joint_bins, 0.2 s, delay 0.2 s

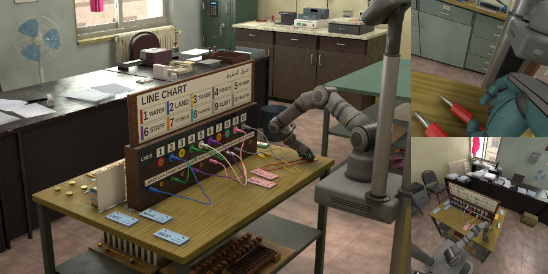R joints 23 59 11 74 149 -91 23, 408 -199 19, -12 -46 -88, -97 25 0, 15, tips 14 21 90, 14 59 91, 6 37 62. Torso joints 553. Base. Camera -705 1955 942, 59 -74 -32, -79 -62 -1

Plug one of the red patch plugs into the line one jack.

131 130 127 130 126 133 127 47 128 128 128 128 128 128 128 128 128 128 128 128 128
